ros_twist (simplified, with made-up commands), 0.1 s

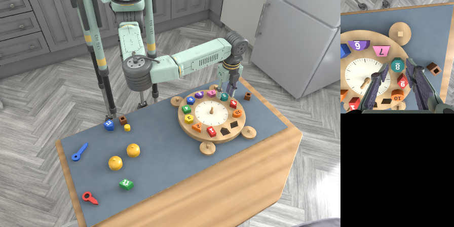R 618 249 68, 0 0 -100, 8 100 0, 43. Base. Camera 1205 -324 838, -58 31 -75, 47 88 0

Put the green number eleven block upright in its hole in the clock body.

twist: {linear: {x: 0.056, y: -0.164, z: 0.085}, angular: {x: 0.01, y: 0.00, z: -0.48}}
gripper: {position: 0.043}
cmd_vel: {linear: {x: 0.000, y: 0.000}, angular: {z: 0.00}}
